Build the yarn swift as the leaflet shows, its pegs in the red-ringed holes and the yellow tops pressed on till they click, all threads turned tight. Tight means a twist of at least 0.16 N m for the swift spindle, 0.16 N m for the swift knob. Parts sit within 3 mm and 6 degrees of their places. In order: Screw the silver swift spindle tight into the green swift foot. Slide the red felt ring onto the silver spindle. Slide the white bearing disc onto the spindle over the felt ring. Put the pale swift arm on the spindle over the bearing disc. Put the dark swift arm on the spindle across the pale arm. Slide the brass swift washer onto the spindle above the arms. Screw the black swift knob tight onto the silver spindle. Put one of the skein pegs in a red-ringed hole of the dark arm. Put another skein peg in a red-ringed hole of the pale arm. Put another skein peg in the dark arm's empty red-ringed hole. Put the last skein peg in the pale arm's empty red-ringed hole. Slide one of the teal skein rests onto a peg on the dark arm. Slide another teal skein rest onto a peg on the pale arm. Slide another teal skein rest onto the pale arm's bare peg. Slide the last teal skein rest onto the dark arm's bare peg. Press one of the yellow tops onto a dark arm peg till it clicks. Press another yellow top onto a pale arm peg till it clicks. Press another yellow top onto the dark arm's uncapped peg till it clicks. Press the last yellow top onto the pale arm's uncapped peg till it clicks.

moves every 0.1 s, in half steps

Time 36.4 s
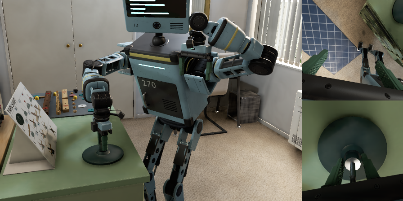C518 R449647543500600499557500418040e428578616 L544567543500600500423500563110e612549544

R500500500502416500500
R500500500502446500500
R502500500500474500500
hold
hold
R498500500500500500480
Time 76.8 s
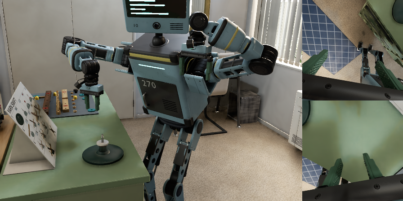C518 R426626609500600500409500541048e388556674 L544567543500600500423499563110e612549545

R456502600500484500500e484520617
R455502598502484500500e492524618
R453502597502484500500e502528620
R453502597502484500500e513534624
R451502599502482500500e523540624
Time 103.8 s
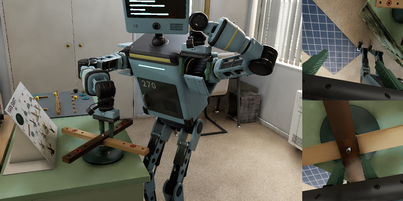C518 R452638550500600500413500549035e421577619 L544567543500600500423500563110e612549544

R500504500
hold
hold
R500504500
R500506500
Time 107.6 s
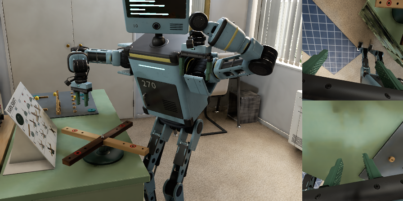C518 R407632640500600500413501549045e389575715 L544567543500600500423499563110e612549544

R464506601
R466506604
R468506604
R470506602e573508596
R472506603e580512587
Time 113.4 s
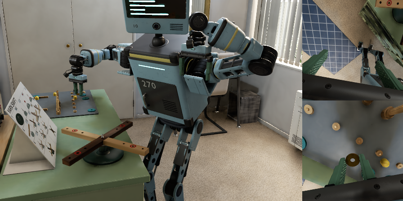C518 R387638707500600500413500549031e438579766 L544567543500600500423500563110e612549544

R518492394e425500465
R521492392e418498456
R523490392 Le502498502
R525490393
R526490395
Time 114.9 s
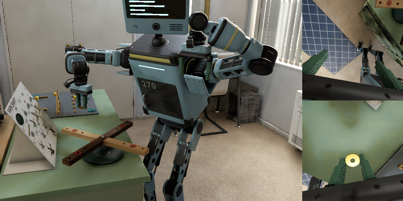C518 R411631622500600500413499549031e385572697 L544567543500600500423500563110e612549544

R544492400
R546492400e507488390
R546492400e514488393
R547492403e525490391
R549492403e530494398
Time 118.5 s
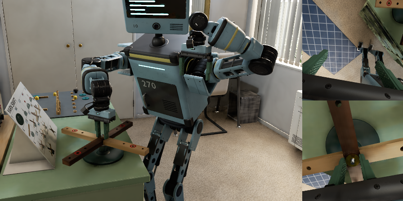C518 R449635543500600500413500549031e426575616 L544567543500600500423500563110e612549545

hold
hold
hold
R500502500500500500513
hold
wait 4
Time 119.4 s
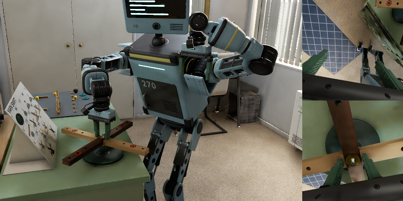C518 R449635543500600500413500549044e426575616 L544567543500600500423500563110e612549545

R500488500
R500470500
R495454505
R491450517500500500503
R479468537
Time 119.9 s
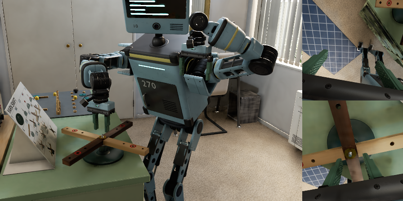C518 R447626545500600499413500549047e424570618 L544567543500600500423500563110e612549545

R470490556
R459504576
R452506589
R451506597
R451506599
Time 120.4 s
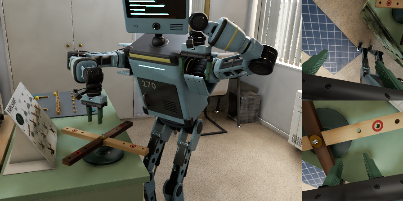C518 R436627567500600499413500549047e405569635 L544567543500600500423499563110e612549545

R451508597
R453508597e444498592
R452508599e452496593
R454506600
R454508600
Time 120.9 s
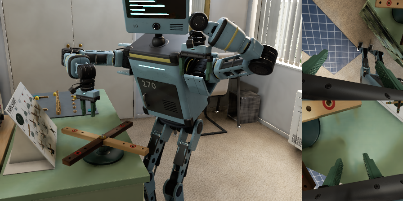C518 R424629594500600499413500549047e390569660 L544567543500600500423499563110e612549545

R454508600
R456508600
R456508600
R458508600
R458506600e502504616
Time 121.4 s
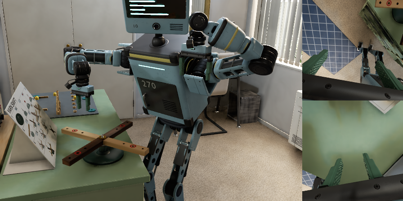C518 R412631621500600499413500549047e385572690 L544567543500600500423499563110e612549545

R458506600e513502616
R460506601
R462506601
R462508603502500500500
R462506603
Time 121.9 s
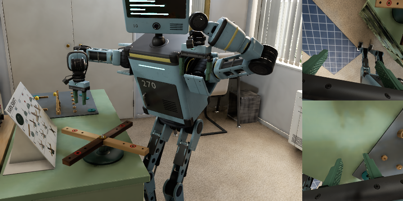C518 R402632648500600499413500548047e392574722 L544567543500600500423500563110e612549545

R462508603
R464508603
R464506603
R466506602e575516584
R466506604e580518577
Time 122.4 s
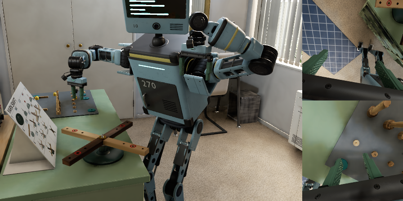C518 R393634676500600499412500548047e410577749 L544567543500600500423500563110e612549545

R468506604e580514565
R468506604e580510556
R470508604502500500500e573508545
R470506604e572506541
R470506604e564502531
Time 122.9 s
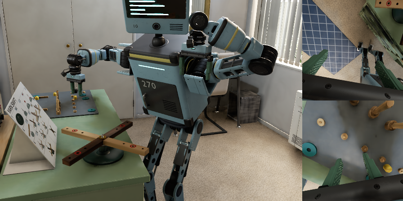C518 R385636704500600499413500548047e431580763 L544567543500600500423500563110e612549545

R472510605e558500526
R472506603e553504521
R474506605e546504516
R474506605e538500513
R474506605e529498509
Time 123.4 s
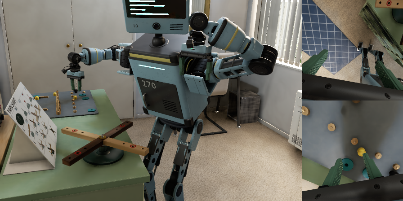C518 R378638732500600499412501548047e445581768 L544567543500600500423500563110e612549545

R476508605e521500506
R478508606e517498505
R478506606502500500500e506502501
R478506606
R479506598
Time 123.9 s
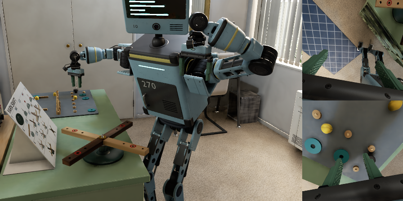C518 R372639758500600500413501548047e448581769 L544567543500600500423500563110e612549544

R483506588
R488510569e488504498
R492512549e492512497
R494518525e494510497
R496522510
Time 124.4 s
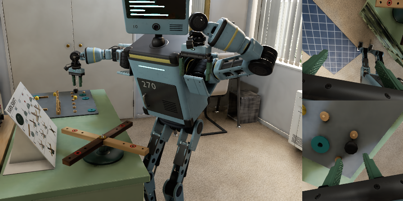C518 R369643775500600500412500548047e446582768 L544567543500600500423500563110e612549544

hold
R500504500
hold
hold
R494504489
R490512478
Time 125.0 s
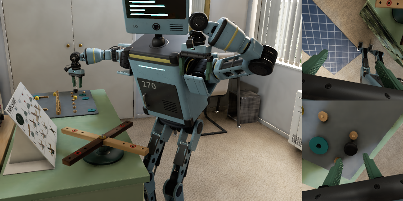C518 R369644774500600500413500549047e445582768 L544567543500600500423500563110e612549544

R488524478
R493534485
R495530491
R498520498500500500475
R500510500
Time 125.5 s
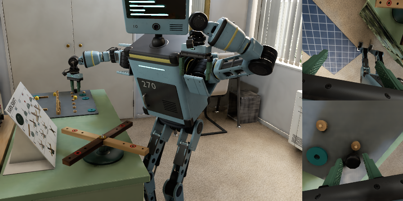C518 R367651770500600500413500548046e443584767 L544567543500600500423500563110e612549544

R500504500
hold
hold
R500486500
R500470498e504494503
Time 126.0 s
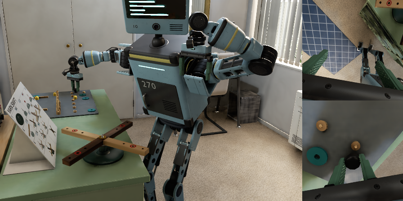C518 R367649770500600500413500548031e443584767 L544567543500600500423500563110e612549544

R504456490500498500500e510494504
R508454477500494500500
R514468454500488500500
R516482428500484500500
R524492409500480500500e511496504
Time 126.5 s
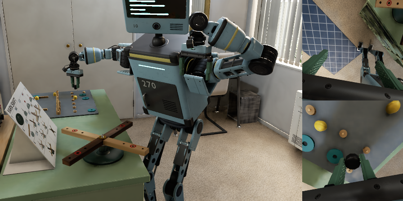C518 R370641758500600501408499540031e446581769 L544567543500600500423500563110e612549545

R527492399498476500500e504504501
R528490393498474498500e500500500
R528490393500474498500e492498499
R528490393500474500500e483500495
R530492394498476500500e475500492
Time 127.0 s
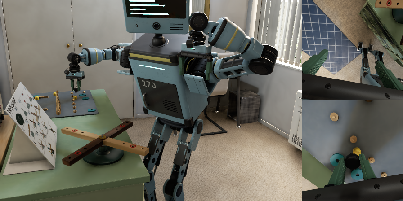C518 R377639733499600501402499519031e445581768 L544567543500600500423500563110e612549545

R530492394498476500500e471500491
R530490394498474500500e462496487
R530490396500474500500e450494481
R532490394500474498500e441496476
R532492394500476498500e436500471
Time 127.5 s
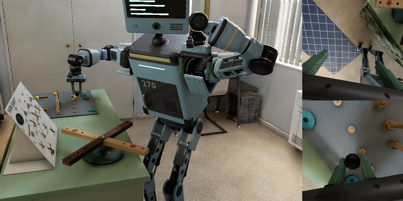C518 R386636702500600501400500493031e433580764 L544567543500600500423500563110e612549545

R532490394498476500500
R532488394498474500500
R534490394498474500500
R534492394500474500500
R534490396500476500500
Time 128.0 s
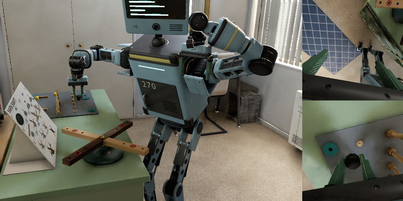C518 R395633673500600500405500470031e412578750 L544567543500600500423500563110e612549544

R536490397500476500500
R536490397498474500500
R536490395498474500500e429484396
R536490395500476500500
R536490395500474500500
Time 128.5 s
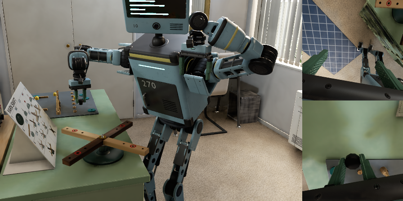C518 R403631648499600500413500451031e393574724 L544567543500600500423500563110e612549545

R538494397500474498500
R538490397498474500500
R538490397498476500500e480482383
R538490397498476500500
R538488397500474500500
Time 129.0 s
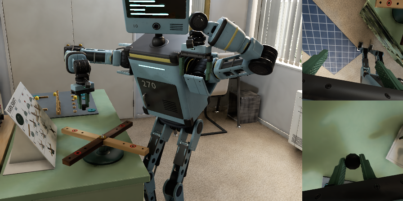C518 R414628617500600500428500430031e385570691 L544567543500600500423500563110e612549545

R540490397500474500500
R540490397498474500500
R542490398498474500500e522492394
R542490400500476500500e530488398
R542490398500476500500
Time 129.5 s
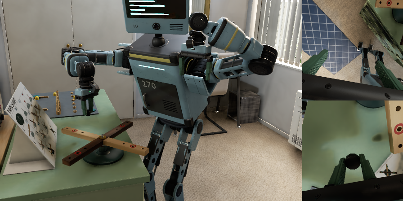C518 R424626592500600501445501416031e390568661 L544567543500600500423500563110e612549545

R540490397498474502500
R540490399498474502500
R542490400498474500500
R542490400498476500500
R542492400500476500500
